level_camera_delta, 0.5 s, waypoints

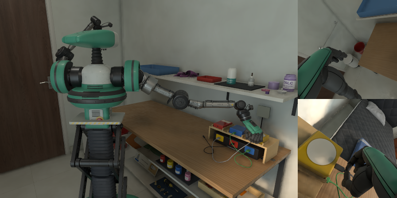R 574 522 976, -5 100 5, 59 7 -80, 0, tips 17 37 107, 19 52 108, 6 44 65, -10 42 58, -22 41 53. L -364 10 1589, 0 100 0, -2 0 -100, 96, tips 15 12 123, 21 -106 124, 4 -106 125, -13 -107 122, -28 -104 102. Base. Camera 636, 0 26 97, 100 1 0

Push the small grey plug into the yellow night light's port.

R496500497t501504498i501497498m500500501r500500500l501500500 L500500500 B500500500
